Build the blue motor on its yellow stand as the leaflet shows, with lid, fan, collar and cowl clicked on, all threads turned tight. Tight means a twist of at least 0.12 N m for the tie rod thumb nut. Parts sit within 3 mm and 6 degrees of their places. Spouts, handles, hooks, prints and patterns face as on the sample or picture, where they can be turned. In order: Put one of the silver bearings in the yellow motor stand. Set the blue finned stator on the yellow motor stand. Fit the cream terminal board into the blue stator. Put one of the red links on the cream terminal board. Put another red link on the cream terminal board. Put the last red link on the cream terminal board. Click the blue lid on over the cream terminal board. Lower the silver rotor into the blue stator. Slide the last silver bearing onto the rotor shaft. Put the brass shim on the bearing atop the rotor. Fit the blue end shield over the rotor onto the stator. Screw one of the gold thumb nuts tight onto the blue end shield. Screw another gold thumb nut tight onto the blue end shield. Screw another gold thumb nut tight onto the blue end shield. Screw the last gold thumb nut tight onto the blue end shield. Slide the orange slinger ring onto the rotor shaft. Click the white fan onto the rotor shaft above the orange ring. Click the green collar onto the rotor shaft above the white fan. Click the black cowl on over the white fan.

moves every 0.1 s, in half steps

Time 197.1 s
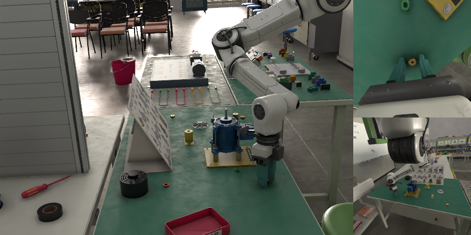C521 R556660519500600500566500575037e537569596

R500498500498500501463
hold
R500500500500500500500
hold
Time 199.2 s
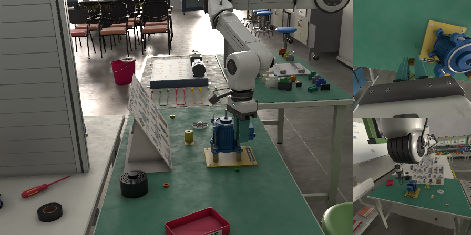C521 R539629537500600500457500590018e530531611

R448434550500412500500
R445442555500410500500
R442452558500412500500
R443476556501420502500e516460541
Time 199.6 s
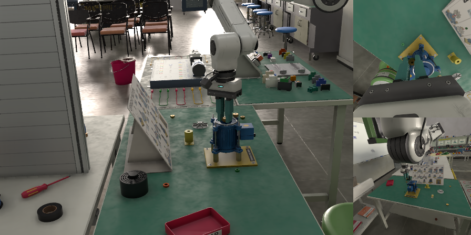C521 R529619547501600500416501554018e533516621

R449496548501434502500e512478526
R469504530500460500500
R489502512500484500500
hold
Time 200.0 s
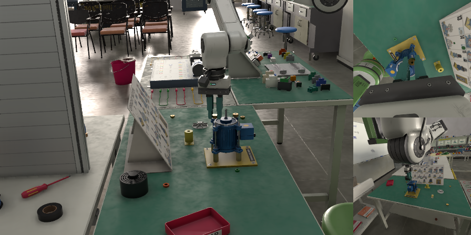C521 R521619554500600500403500526018e534513625

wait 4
R502500499
hold
hold
R500500500
hold
hold
R501510502
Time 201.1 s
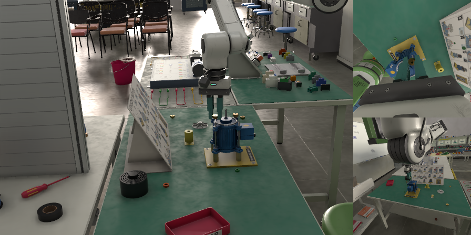C521 R522619553500600500403500526018e534514625

R499520504
R501524502
R500520500
R500518500
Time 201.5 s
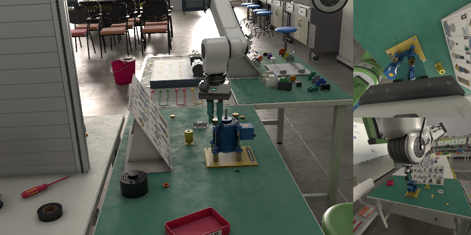C521 R522624554500600500403500526018e533517625

R501514502
R500508500
hold
hold
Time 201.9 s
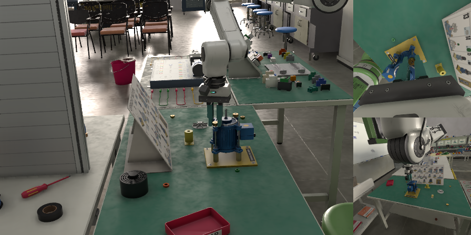C521 R522625554500600500403500526018e533519625

R500502500500546500500
R501502502499592498500e500514508
R500502500499614498500
R500500500500616500500e500516508
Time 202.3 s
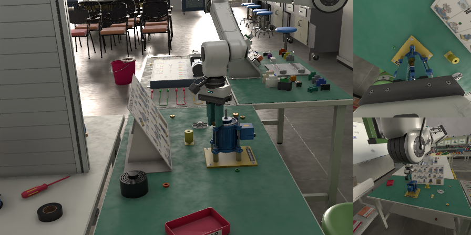C521 R522625554500600500421500562018e533521626

R500500500499616498500
R500500500499616498500e501520512
R500500500500616500500
R500500500500616500500e501518512
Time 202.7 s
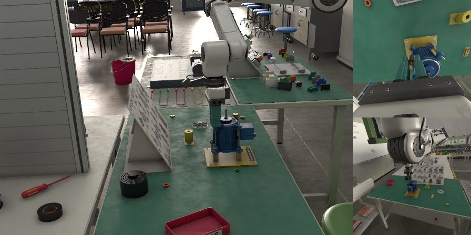C521 R522626554500600500503500600018e534525628

R500500500499614498500
R500500500499614498500e502518508
R500500500500616500500
R500500500500616500500
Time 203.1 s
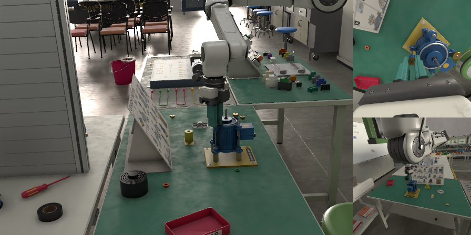C521 R522626554500600500575500566018e534529630

R500500500500616500500e503524510
R500500500500616500500
R500500500500616500500
R500500500500616500500e506530513
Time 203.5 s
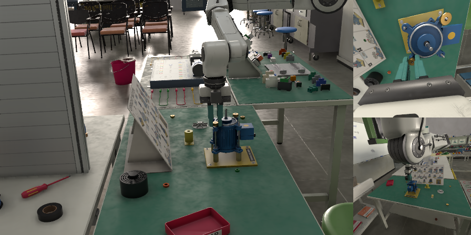C521 R522626554500600500600500500018e535535633

R500500500500616500500e505526511
R500500500500616500500
R500500500500616500500e505526509
R500500500500616500500
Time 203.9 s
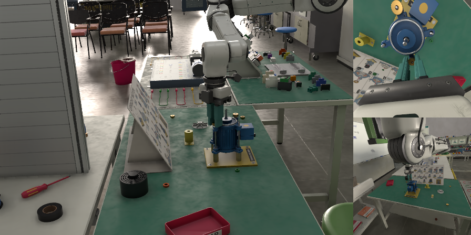C521 R522626554500600500560500420018e536541634

R500500500500616500500
R500500500500616500500e509532508
R501500502500614500500
R501500502498616501500e510534507
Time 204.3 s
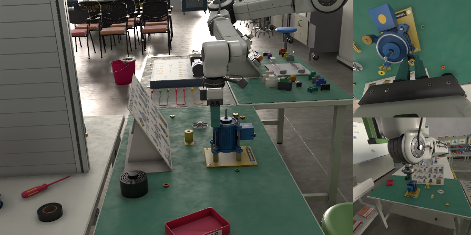C521 R522626554500600501482501402018e537547636

R501500502500616500500
R501500502500608500500e510532505
R501500502498570501500
hold
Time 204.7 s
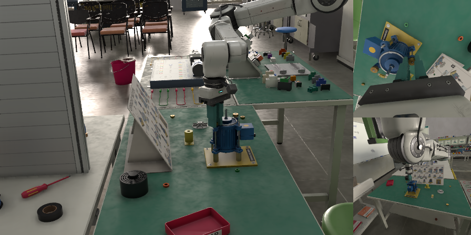C521 R522626554500600500423501437018e539553637

R501500502500506500500
hold
hold
R501500502500498500510
R501500502500498500507
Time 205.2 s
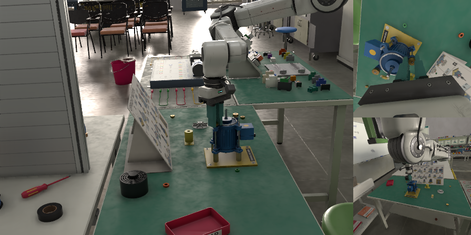C521 R522626554501600500421501439018e539554637

hold
hold
R500500500500474500500
R500500500500430500500e493476496
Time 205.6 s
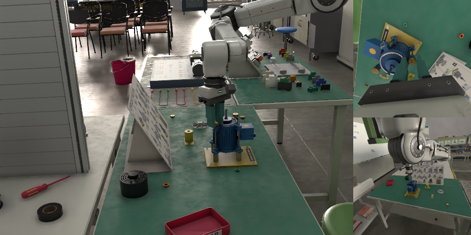C521 R522626554501600500425501434025e539553637

R500500500500396500500
R500500500500384500500e488458495
R500500500500384500500
R500500500500384500500e492466494
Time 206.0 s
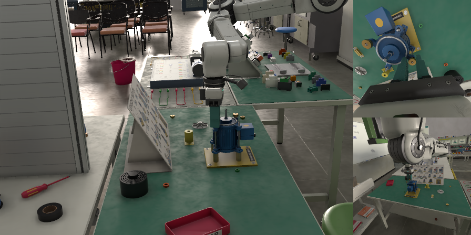C521 R522626554500600501492501400024e537546636

R500500500498382501500
R498500501498382501500e494468493
R502500499500382500500
R500498500500384500500e493466492
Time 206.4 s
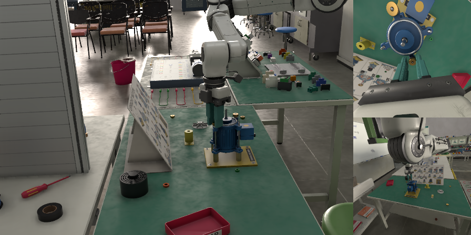C521 R521626554500600500561500421025e536540634

R502498499500384500500
R500498500500384500500e495470491
R500498500500382500500
R500500500500382500500e495470489
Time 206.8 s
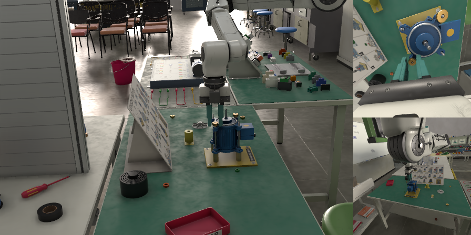C521 R521625554500600500600500503025e535534633

R502500499500382500500
R500498500500384500500e496474487
R498498501498384501500
R500500500498384501500e497472490
